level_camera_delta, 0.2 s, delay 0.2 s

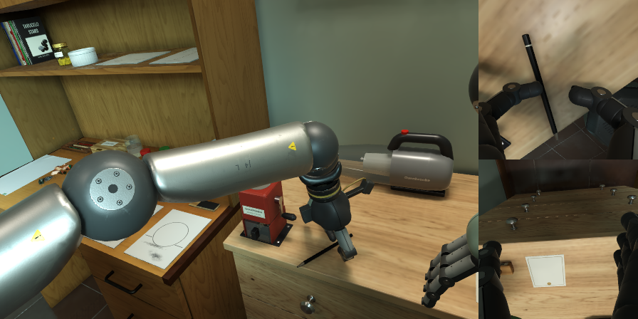R 271 407 288, 0 100 0, -85 0 52, 126, tips 0 -75 145, 23 74 147, 0 74 147, -23 74 147. L 128 496 514, 17 98 7, 21 3 -98, 26, tips 0 20 129, 23 -103 129, 0 -24 135, -23 -101 131. Camera 518, -7 46 89, 99 16 0

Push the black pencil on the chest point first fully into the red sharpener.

R500499499500500500500 L506508522504480491494t500500500i500500500m500506495r500497497
